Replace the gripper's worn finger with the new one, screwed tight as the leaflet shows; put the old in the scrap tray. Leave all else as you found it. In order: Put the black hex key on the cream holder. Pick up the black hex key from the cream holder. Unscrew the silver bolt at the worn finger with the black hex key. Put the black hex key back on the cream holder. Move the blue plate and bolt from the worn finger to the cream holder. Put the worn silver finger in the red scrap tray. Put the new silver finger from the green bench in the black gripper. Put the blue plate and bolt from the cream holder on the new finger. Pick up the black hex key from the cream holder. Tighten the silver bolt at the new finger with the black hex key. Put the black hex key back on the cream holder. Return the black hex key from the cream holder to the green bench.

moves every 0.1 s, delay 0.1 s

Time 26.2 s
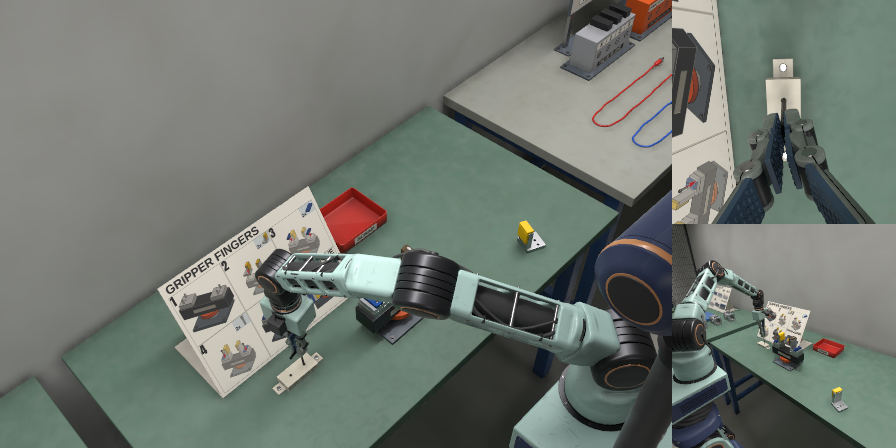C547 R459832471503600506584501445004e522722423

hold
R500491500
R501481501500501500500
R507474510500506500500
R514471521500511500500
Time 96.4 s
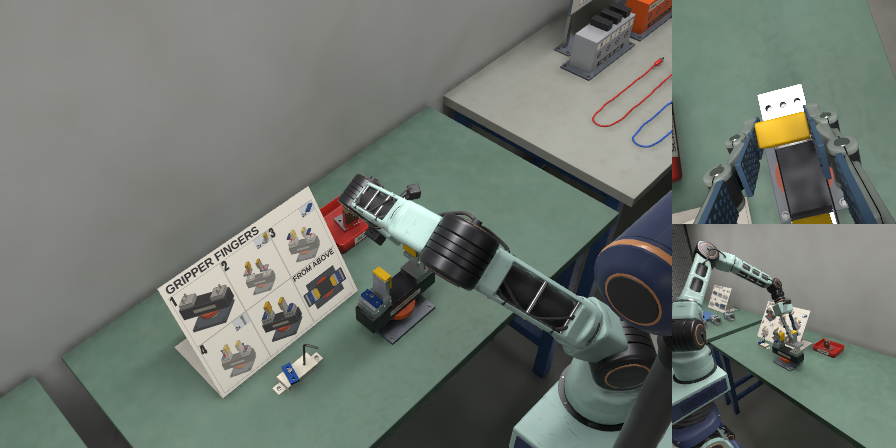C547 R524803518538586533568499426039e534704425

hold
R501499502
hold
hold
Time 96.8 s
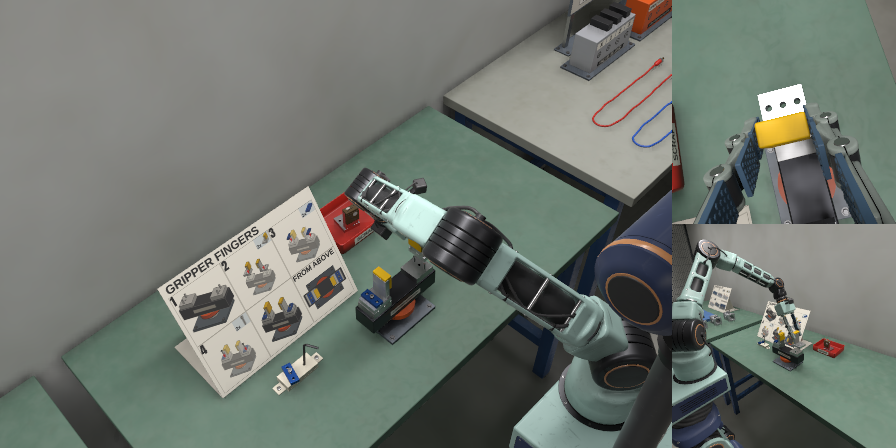C547 R527802521538586533568499426039e534703426

R494504494
R488509489500499500500
R488512490
R492511494
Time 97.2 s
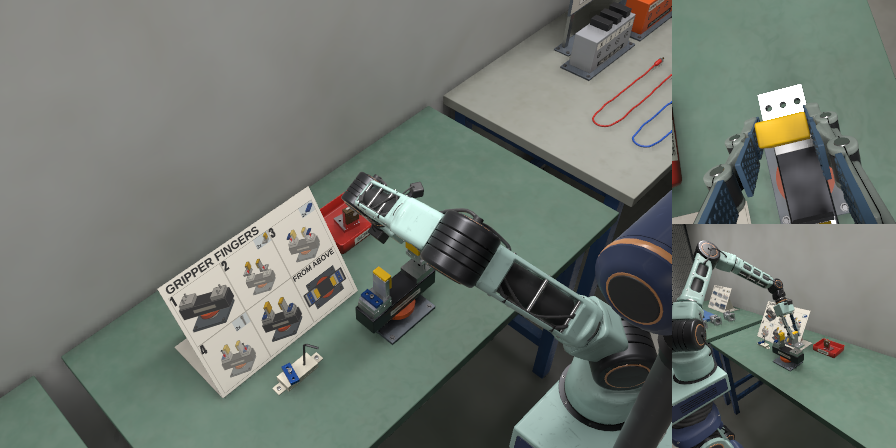C547 R524804518537586533568499427039e533704425

R497507497
hold
R500500499
hold
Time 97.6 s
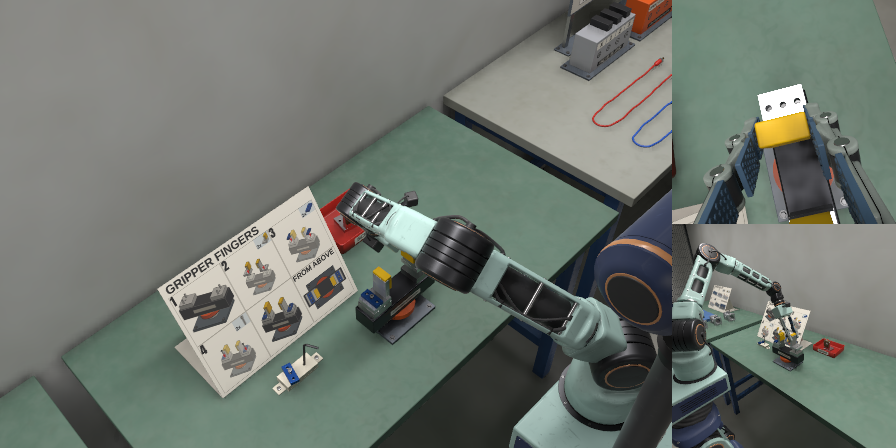C547 R522808517537586534568499427039e532706424

hold
R500501500
R499503500
R499505500
R500505500
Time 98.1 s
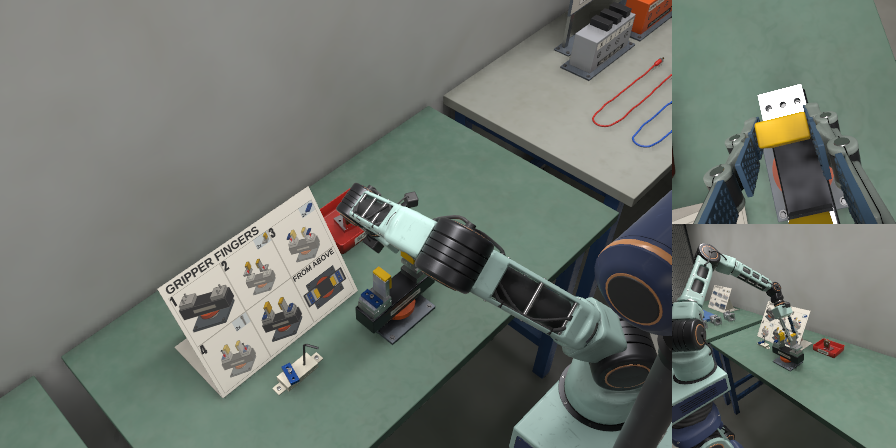C547 R522808517537587533568499427039e531706424

R500504500
R500504500
R500505500
R500505500
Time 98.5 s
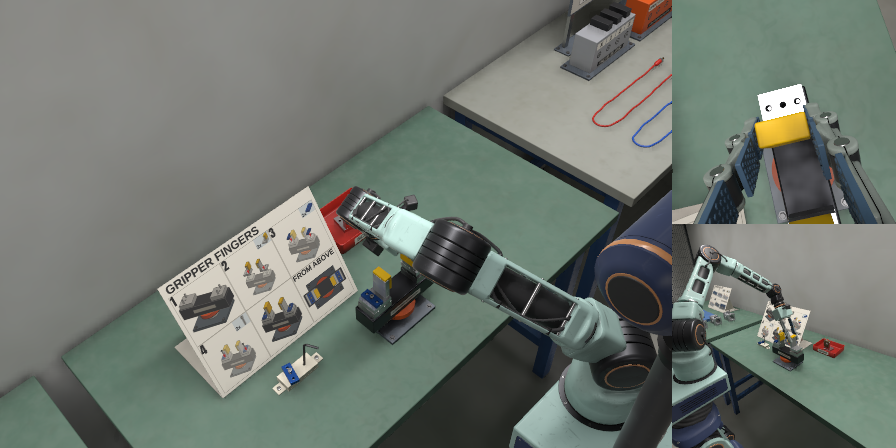C547 R522811517537587534568499427039e531707425

R500505500
R500504499
R500502499
hold
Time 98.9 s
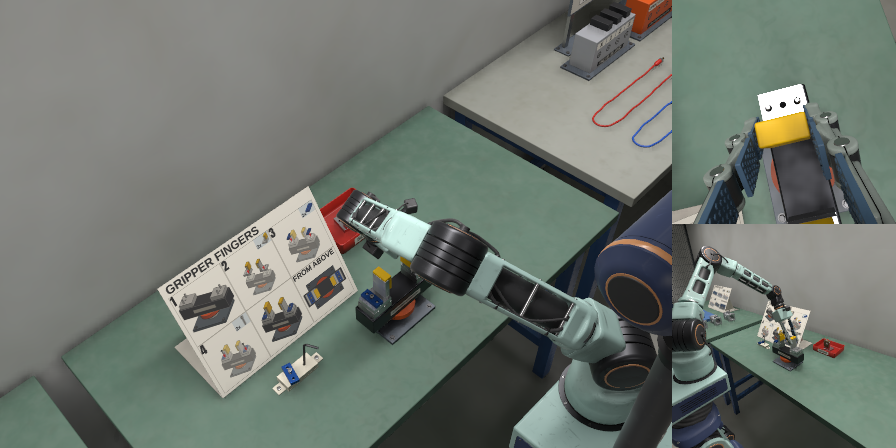C547 R522813517537586534568499427039e530709425

hold
R500500500500500500500
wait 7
R500500500500500500521
hold
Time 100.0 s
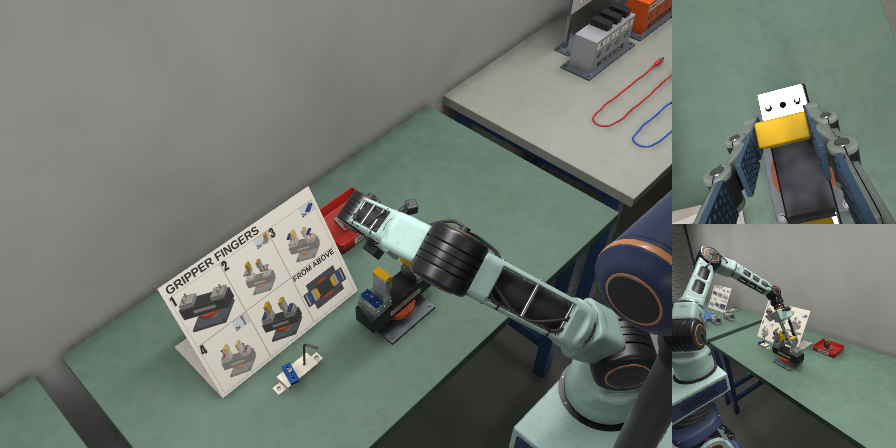C547 R522813517537586534568500427039e530708425

hold
hold
hold
hold
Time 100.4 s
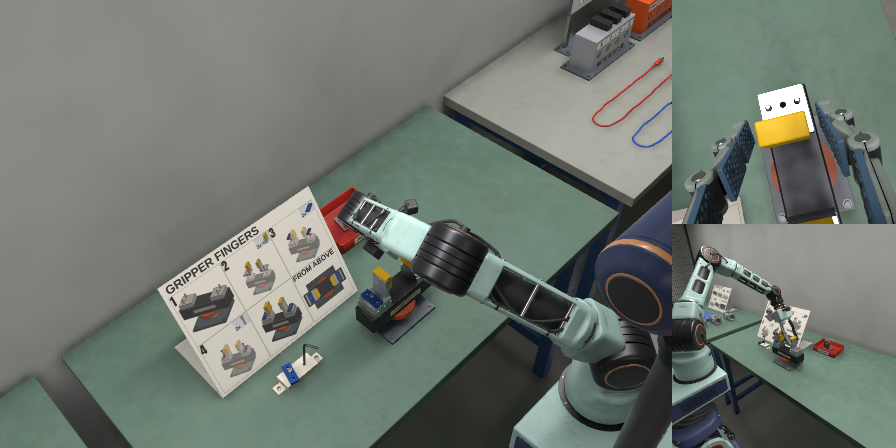C547 R522813517537586534568500427060e530708425

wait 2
R495490496
R490480491499499500504
R481470487496494499500
R473467486492486498500
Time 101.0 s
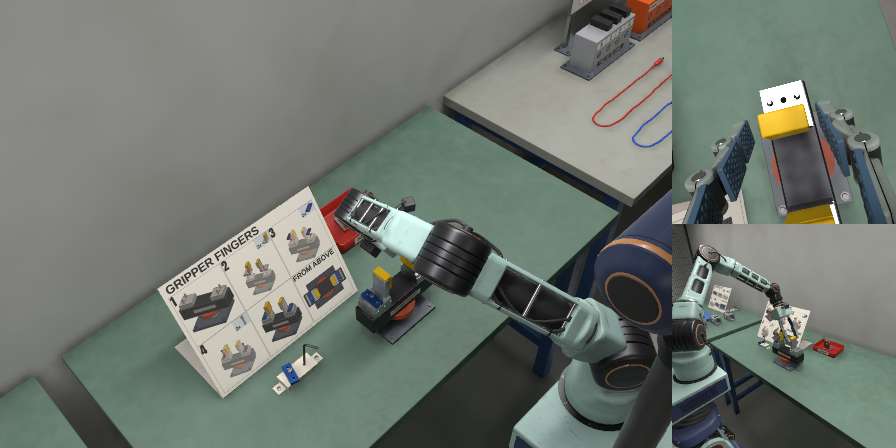C547 R520809515537587534569499427060e531706423

R463476486485473497500
R457488487479461496500
R454496487478455497500
R454501484479453499500
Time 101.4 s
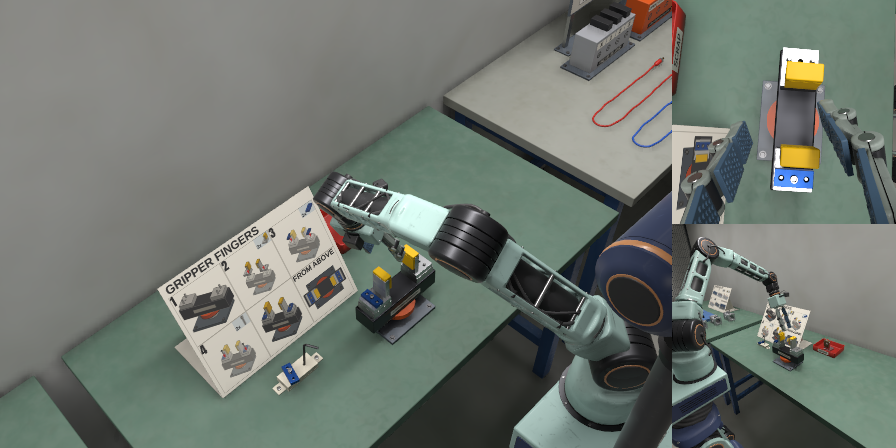C547 R505798509529591528590484460064e537701427

R455506481481452501500
R457510479483451502500
R459515476485450504500
R461519473487451505500
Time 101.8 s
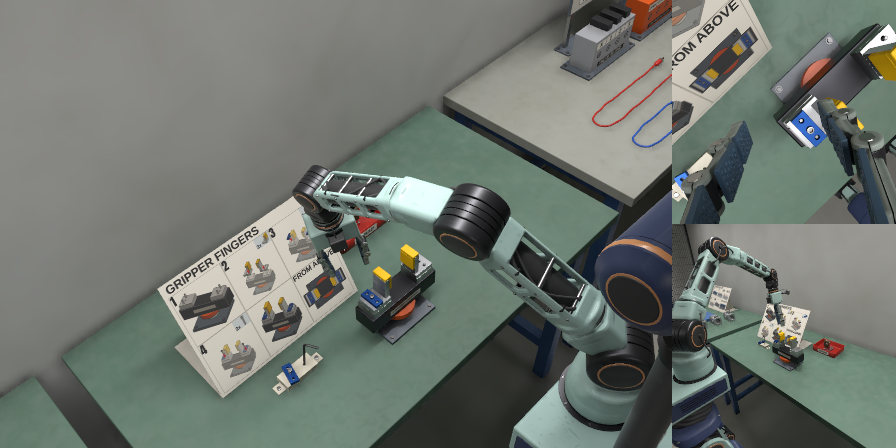C547 R486800501514598517592481535064e539700436

R464523470489451507500
R466526468491451508500
R469530465493451510500
R472533464495453511500
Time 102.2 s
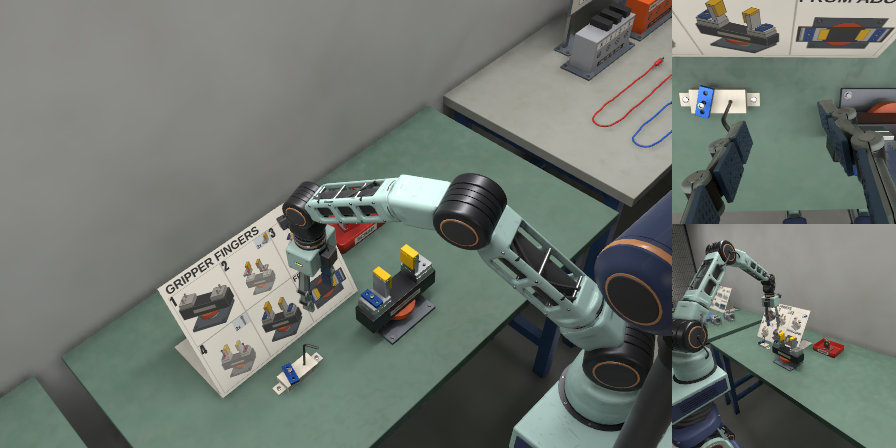C547 R470809488498600504544497590064e539703443

R475535464497456511500e497510514
R476537465498458512500e495514515
R480538470499465511500e495517517
R486539476500473509500
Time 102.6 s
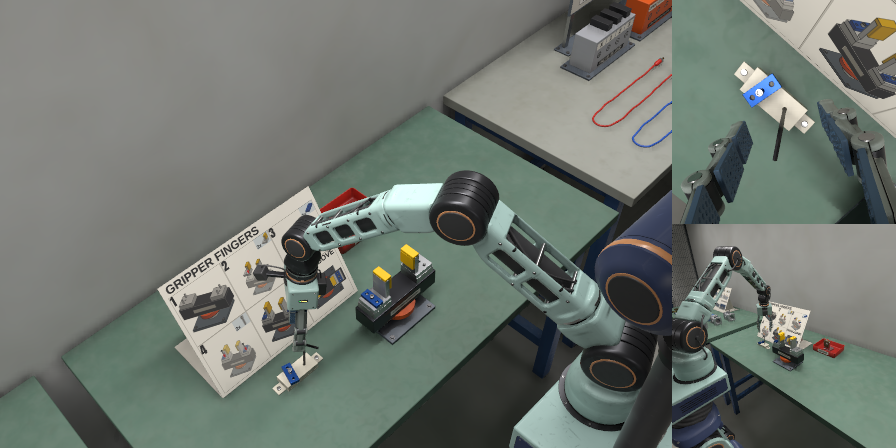C547 R458824473483598493477503597064e538707450

R492533486500484506500
R497525495
R501513500
R501504500
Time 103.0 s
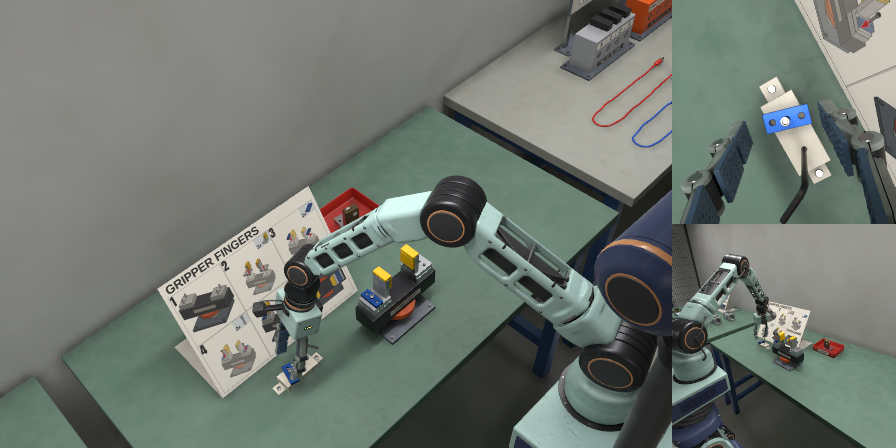C547 R454838466478597488452500588064e535715455

hold
R500500499500500500500
hold
hold
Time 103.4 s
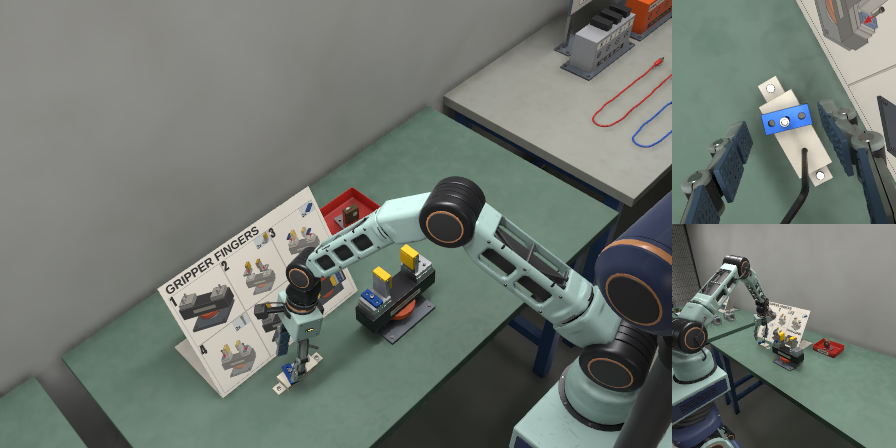C547 R454838466477597488453500588064e535715455

R500510501500500500496
R500518501500499500500
R500520501
R499515500
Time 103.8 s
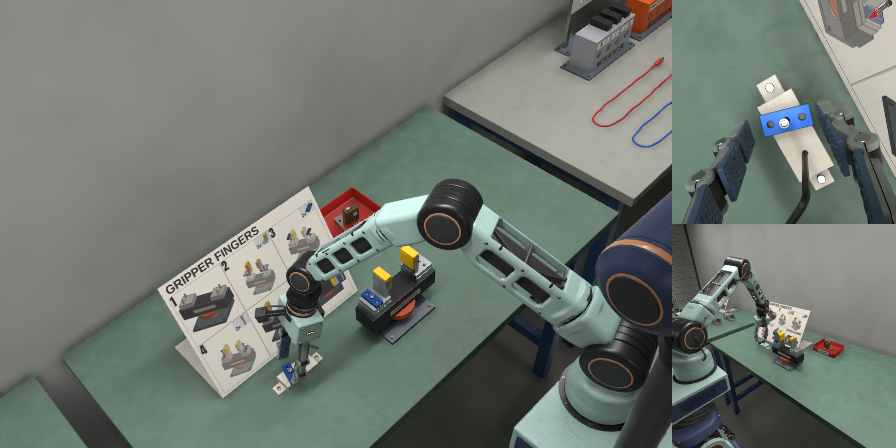C547 R454842466477597488452500588060e534718456

R500508500
hold
R500500500
R500500500500500500480
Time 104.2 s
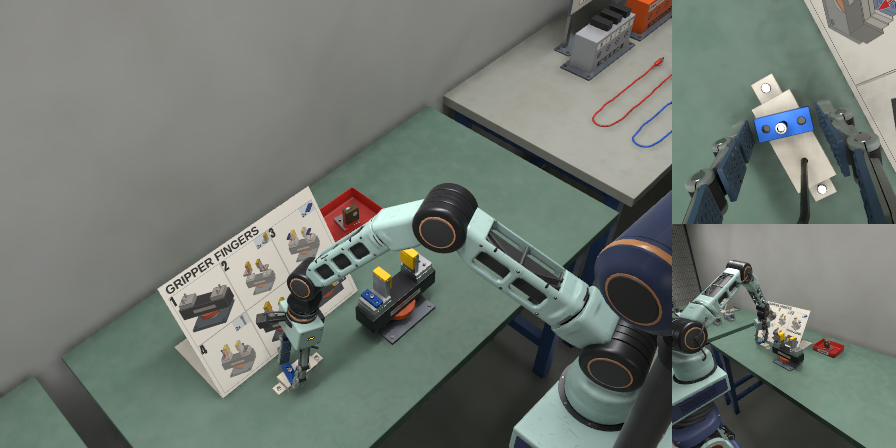C547 R454847466477597488452500588060e532720457

hold
R500500500
hold
hold
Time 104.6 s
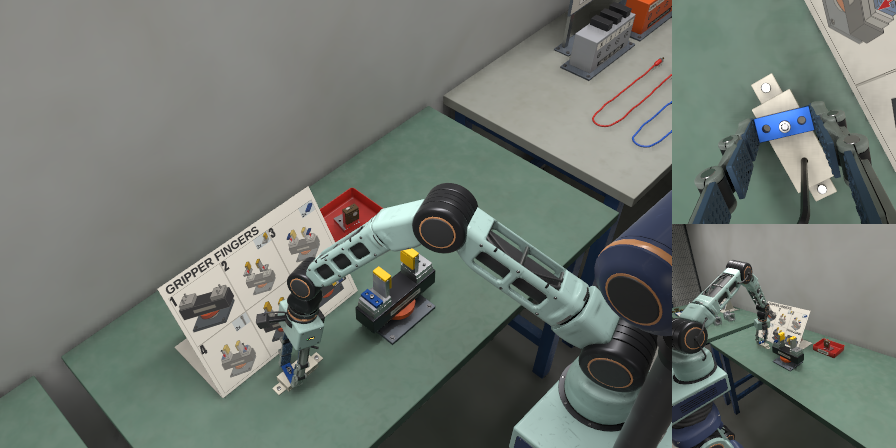C547 R454847466477597488452500588049e532721457

hold
hold
hold
hold
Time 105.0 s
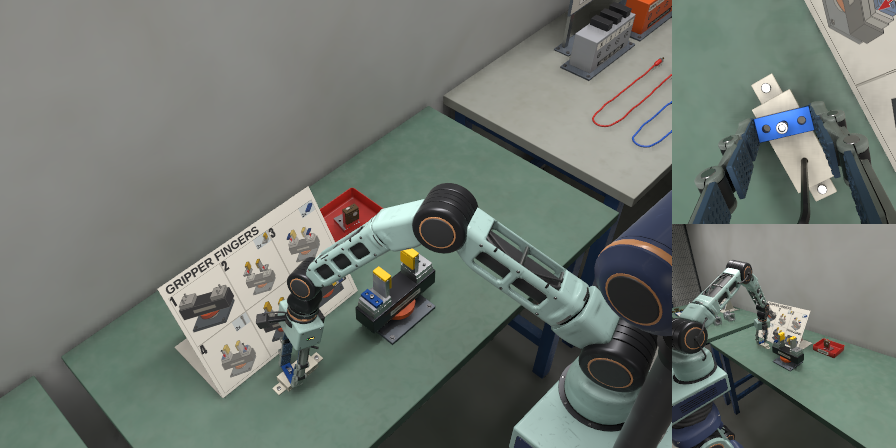C547 R454847466477597488452500588049e532721457

hold
R500491500
R500482500
R500474500
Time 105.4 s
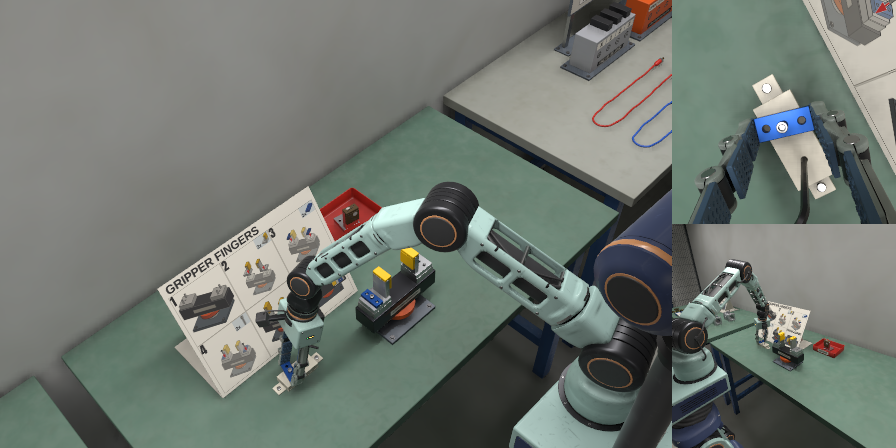C547 R454844466477597488452500588049e533720457

R500470500
R500461500
R502453501
R508450506
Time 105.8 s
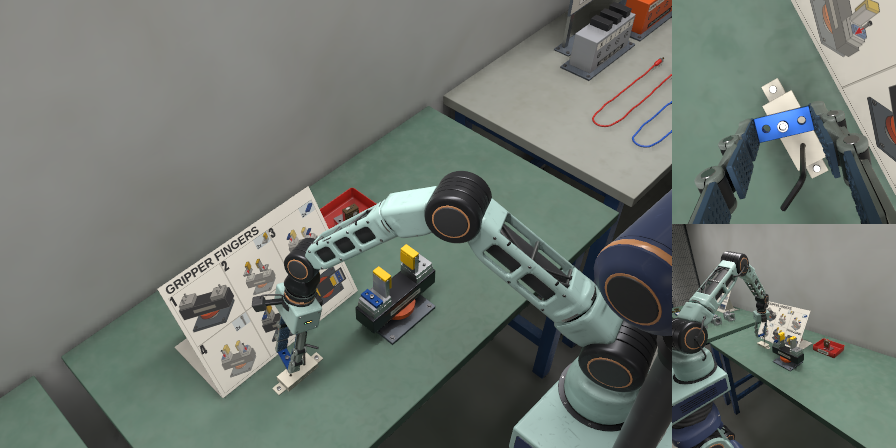C547 R454829466477597488452499588049e537712454

R515455512500499499500
R524461520499497499500
R533468525499496500500
R537475528499496500500
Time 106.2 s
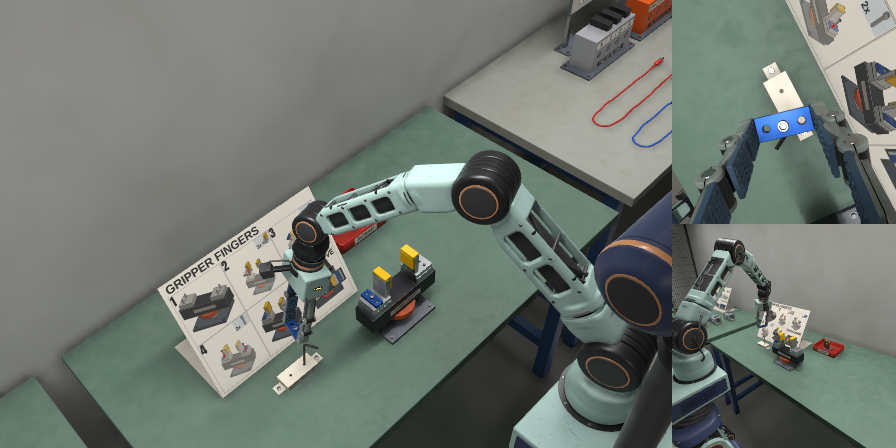C547 R462810473478597487450500586049e547700454

R537477529500497499500
R538478529500496499500
R539480529500496499500
R540482531499496500500
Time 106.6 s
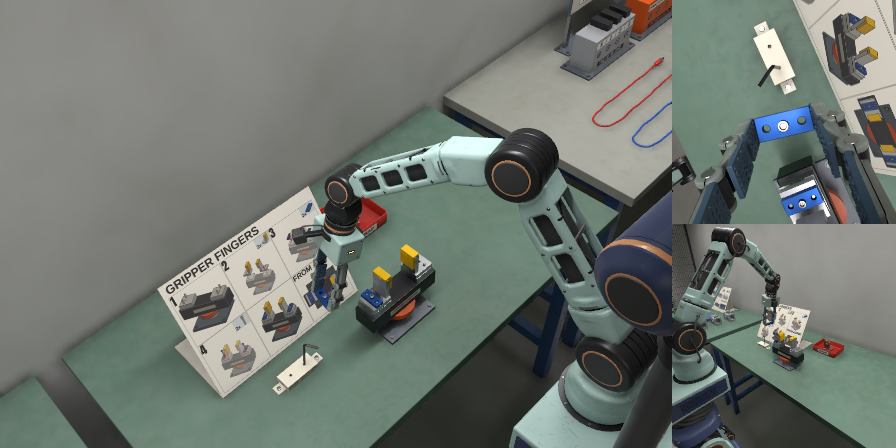C547 R479800485478597486445499583049e560693457

R540484531499496500500e522491504
R541487531500496499500
R540489531500496499500
R540492532500496500500
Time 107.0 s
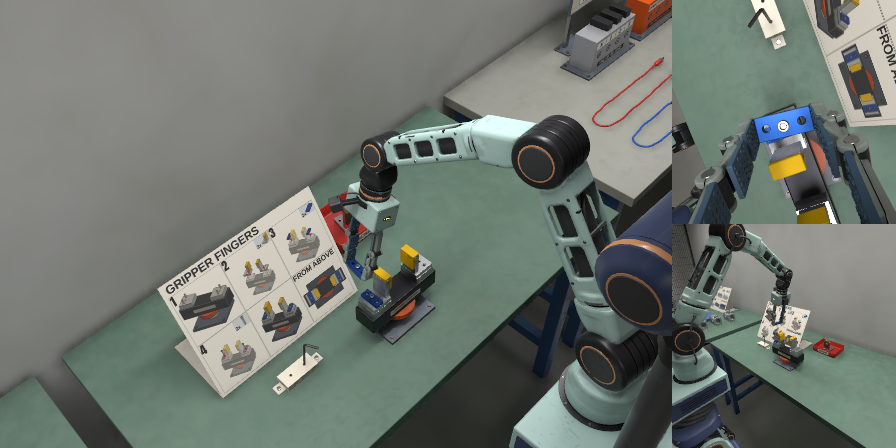C547 R497794499479597485440500580049e571688459

R542494533500496500500
R542496532500496500500
R541499532500496499500
R542503533500496499500
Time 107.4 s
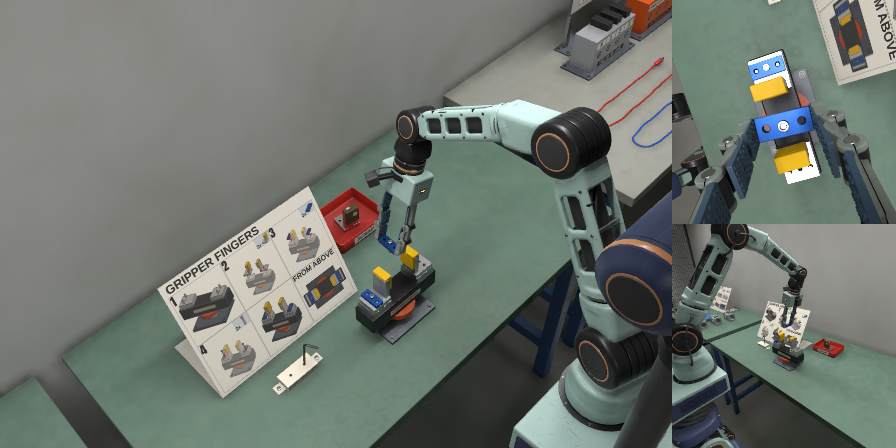C547 R515791513480597483435500576049e579687463

R540509531500496500500
R529522521
R516536511500499500500
R505542502
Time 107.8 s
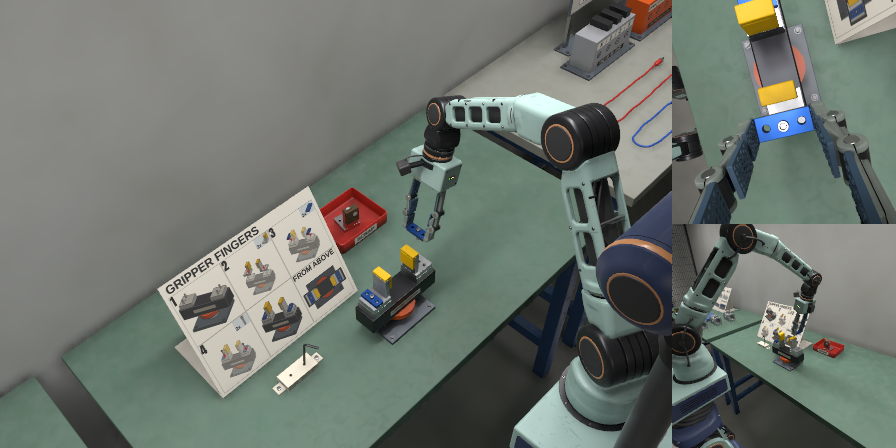C547 R529798524481596482432500573049e584690469

R500538499
R499526498
R499516499
R500507500
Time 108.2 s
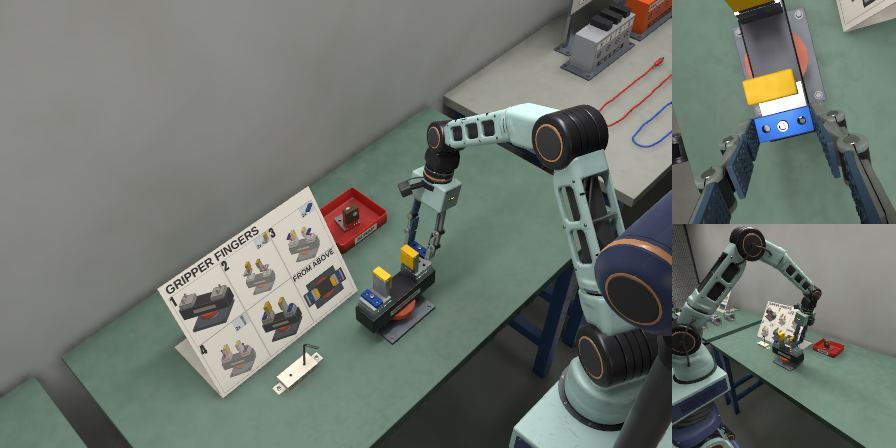C547 R530812524481596482431500573049e583696475

hold
hold
R500500500
hold
R500504500
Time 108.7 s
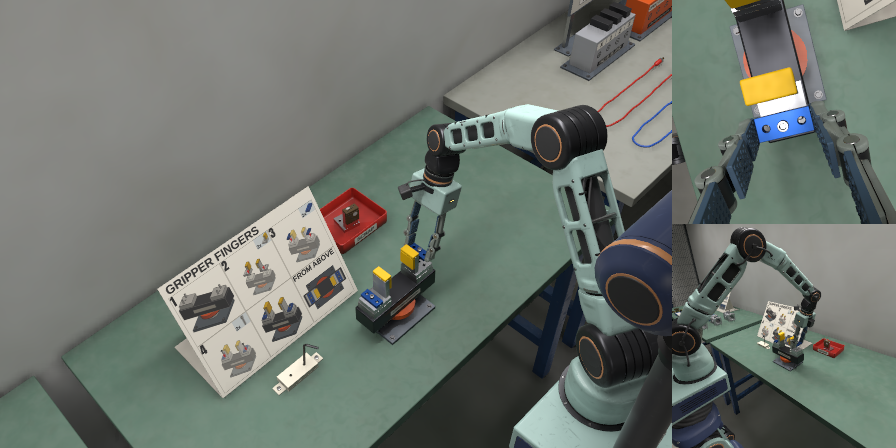C547 R530813524481597482432500573049e583696476

R500508499500500499500
R500510499
R500509500
R500505500
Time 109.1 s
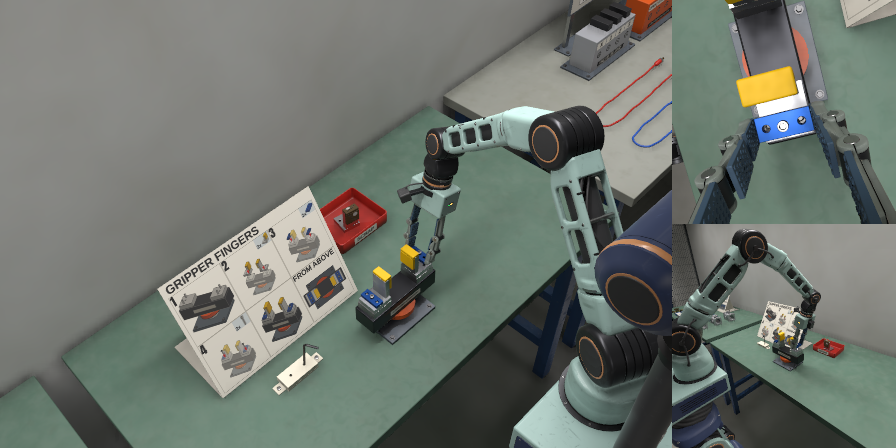C547 R530816524482597482432501573049e582697477

hold
hold
R500500500
R500501500500500501500
